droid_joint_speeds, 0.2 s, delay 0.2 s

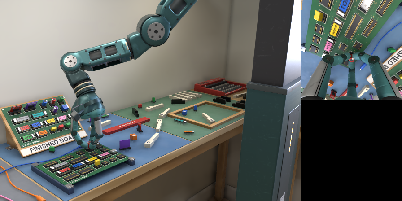R joints -48 33 41 31 -99 53, 320 348 41, 1 -1 -100, 99 -11 1, 8, tips 0 -12 151, 10 6 152, -11 6 152. Torso joints 811. Base. Camera -404 1022 469, 57 -77 -28, -80 -60 2

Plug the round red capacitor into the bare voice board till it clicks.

[0.00, -0.10, 0.32, 0.02, -0.18, 0.11, 0.94, 0.000, -0.031, 0.015, 0.043, 0.022, 0.022, -0.040, 0.020, 0.021, 0.001, 0.000, 0.000, 0.00]
